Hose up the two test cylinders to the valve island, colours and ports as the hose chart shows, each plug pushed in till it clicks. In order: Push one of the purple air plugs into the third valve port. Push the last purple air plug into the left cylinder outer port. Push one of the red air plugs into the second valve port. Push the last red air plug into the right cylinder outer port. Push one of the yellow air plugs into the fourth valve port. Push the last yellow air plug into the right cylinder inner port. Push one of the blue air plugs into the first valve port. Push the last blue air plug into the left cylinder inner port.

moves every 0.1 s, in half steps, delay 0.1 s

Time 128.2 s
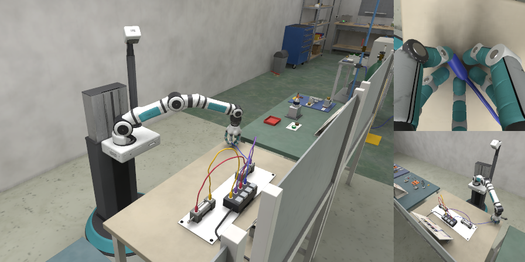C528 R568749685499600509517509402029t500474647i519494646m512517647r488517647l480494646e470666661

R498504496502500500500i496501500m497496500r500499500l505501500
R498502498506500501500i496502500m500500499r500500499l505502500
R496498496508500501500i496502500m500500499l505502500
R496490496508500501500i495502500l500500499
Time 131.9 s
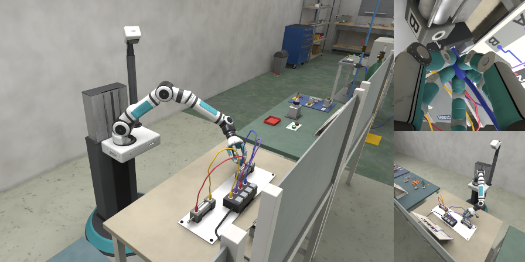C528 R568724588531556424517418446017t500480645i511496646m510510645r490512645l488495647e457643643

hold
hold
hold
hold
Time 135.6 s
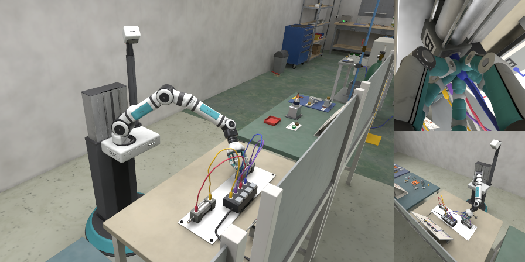C528 R568733586527572436522431431011t500491640i511497646m511511646r490513645l489497646e459647638

R499498494511500505500
R498498496t500505497r515481485l526509481
R498500496504500502500i475509481m482481483r516481484l527510480
hold
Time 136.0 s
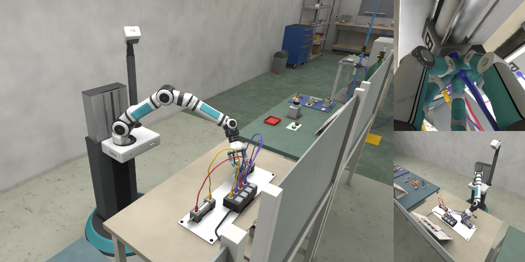C528 R568733586525576440524435428010t500490641i510495646m511509645r490511645l489495647e459647637

hold
hold
hold
R498498500
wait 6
R498498500
hold
Rt500504497i479509484m485485486r514484487l523509483
R496500498502500500500t500496502i493504493m493496494r506495495l508504492
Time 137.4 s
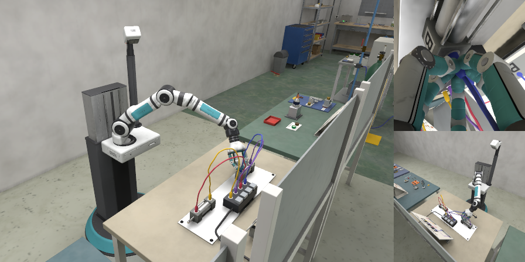C528 R568733586524576440524436427010t500489641i510495646m511508645r490510645l488495647e459647637

R496502498t500487505i509499499m502508500r497507500l492499498
R496502498502500500500t500485506i514497501m505512502r495511502l487497500
R496498500t500487504i515497501m505513502r494512502l485496501
R496492502502500500500t500495502i510497502m503509502r496507502l490497502
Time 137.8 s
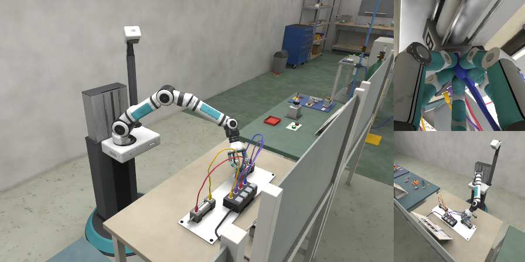C528 R568733586524577441524436427024t500479645i516494645m513514645r488515645l483494645e459647636

R495486505t500496502i503499501m501503501r498502501l497499501
R495478511502500500500
R489468523i499500500m500499500r500499500
R484460536t500501500
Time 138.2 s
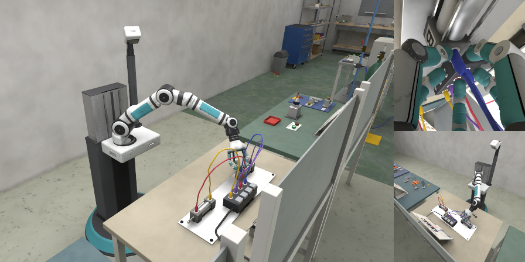C528 R568731587524578442525437426038t500473647i525492647m516522647r484522647l475492647e458646637

R478458552t500501499
R472462567
R476474554
R487486525
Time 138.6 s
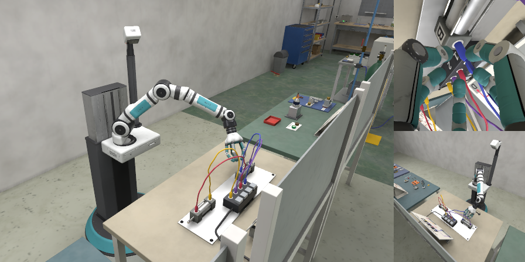C528 R564723598524578442525437426037t500474647i525492647m516521647r484521647l475492647e453639641

hold
hold
hold
R496498502
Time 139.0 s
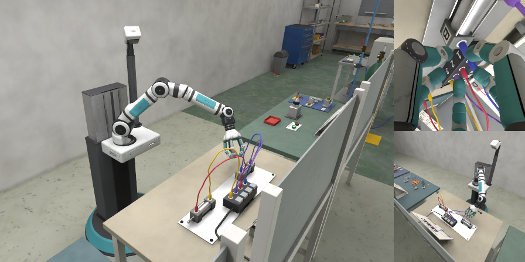C528 R562722601524578442525438426037t500474646i525492647m516521647r484521647l475492647e451638643

hold
R491492507504498500500t500496500i504499500m502503500r498503500l496499500
R484482518508496501500t500493500i507498500m504506500r496506500l493498500
R474472529512496499500t500490500i510497500m506508500r494508500l491497500
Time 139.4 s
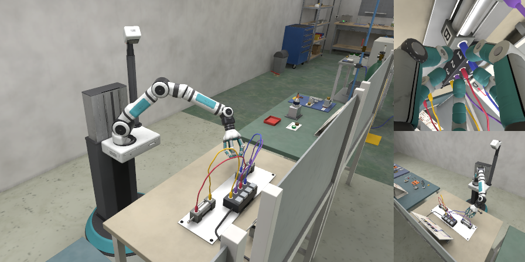C528 R562722601524579443525438425038t500473646i525492647m516522647r484522647l475492647e451637643

R468468537518494500500t500493500
R463464540524492501500
R463462542528492499500
R463460544530490497500l499500500
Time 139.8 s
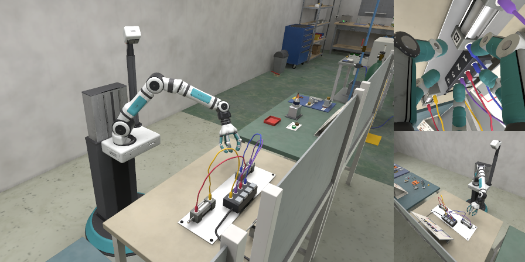C528 R556716609526585454529448420056t500464647i534489647m522529647r479529647l466489647e442631643

R461462544530490497500
R461462542531490496500
R461462544531490494500
R461462544527490493500
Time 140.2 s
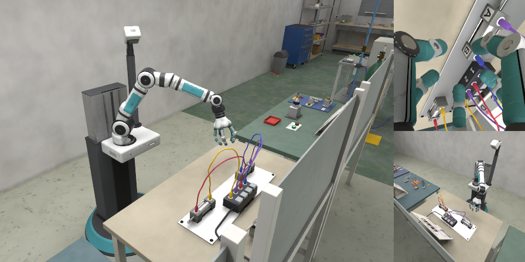C528 R548708619531592476534465413057t500463647i535489647m522530647r478529647l465489647e431624643

R463464542523490495500
R470470535517492496500
R475476525511494495500
R482484516506496497500
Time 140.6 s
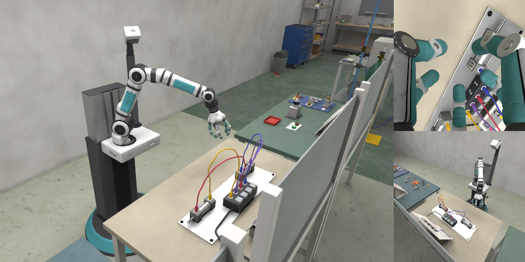C528 R541701629536593493539478410057t500463647i535489647m522530647r478530647l465489647e420619643

hold
hold
hold
R498498500
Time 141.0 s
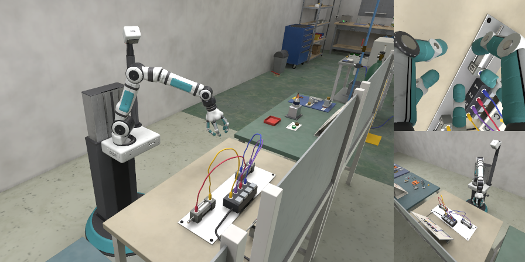C528 R539699631537593496540480411057t500463647i535489647m522530647r478530647l465489647e417618644

hold
hold
hold
hold
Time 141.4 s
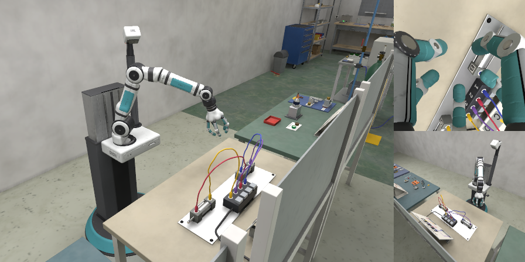C528 R539699631537593496540480411057t500463647i535489647m522530647r478530647l465489647e417618644

hold
hold
hold
hold
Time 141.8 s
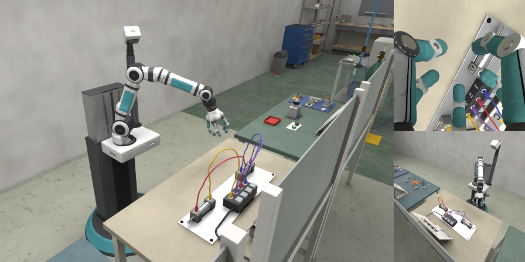C528 R539699631537593496540480411057t500463647i535489647m522530647r478530647l465489647e417618644

done
